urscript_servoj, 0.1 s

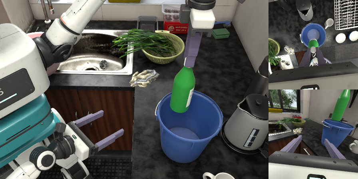R joints 60 12 -95 110 -154 18 -146, 280 263 176, 0 97 -26, 100 0 0, 104. L joints -18 138 22 66 134 -104 -137, 431 460 454, 0 0 -100, 69 -72 0, 25. Torso joints 385. Camera 706 -15 889, -50 47 -73, 69 73 0
servoj([1.0474, 0.2057, -1.6638, 1.9246, -2.6808, 0.3109, -2.5553]) # right
rq_move(48) # right
servoj([-0.3209, 2.4142, 0.3852, 1.1505, 2.3336, -1.8106, -2.3886]) # left
rq_move(206) # left
set_torso([0.385])

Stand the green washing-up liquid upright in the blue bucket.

servoj([-0.3263, 2.4081, 0.3847, 1.1548, 2.3289, -1.8017, -2.3883]) # left
rq_move(226) # left
